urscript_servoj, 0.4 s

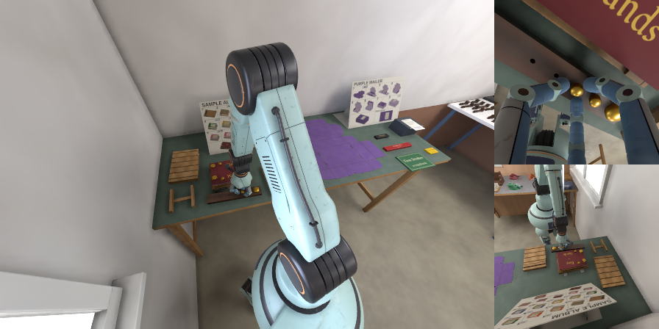R joints 17 32 127 6 16 92, 353 -116 31, 0 0 -100, -43 -90 0, 21, tips 0 -19 147, 16 10 147, -16 9 146. Torso joints 302. Base. Head -43 50. Camera 27 157 731, 47 -45 -76, -69 -73 0
servoj([0.3032, 0.5521, 2.2168, 0.1124, 0.2776, 1.6102])
rq_move(216)
set_thumb([0.000, -0.019, 0.147])
set_index([0.016, 0.010, 0.147])
set_middle([-0.016, 0.009, 0.146])
set_torso([0.302])
set_base([0.000, 0.000, 0.0000])
set_head([-0.7571, 0.8652])

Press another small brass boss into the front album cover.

servoj([0.3033, 0.5552, 2.2155, 0.1133, 0.2766, 1.6090])
rq_move(255)
set_thumb([0.000, -0.011, 0.147])
set_index([0.010, 0.006, 0.147])
set_middle([-0.012, 0.007, 0.146])
set_head([-0.7549, 0.8648])
